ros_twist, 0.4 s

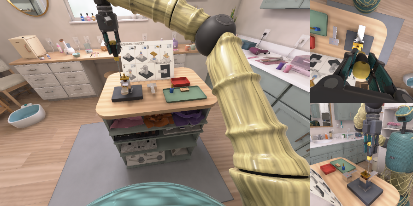R 766 157 301, 0 1 -100, -4 100 1, 31. Base. Camera 132 -34 463, 76 -2 -65, -4 -100 -2

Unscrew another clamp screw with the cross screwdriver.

twist: {linear: {x: -0.001, y: -0.001, z: 0.020}, angular: {x: 0.00, y: 0.01, z: -0.07}}
gripper: {position: 0.000}
cmd_vel: {linear: {x: 0.000, y: 0.000}, angular: {z: 0.000}}
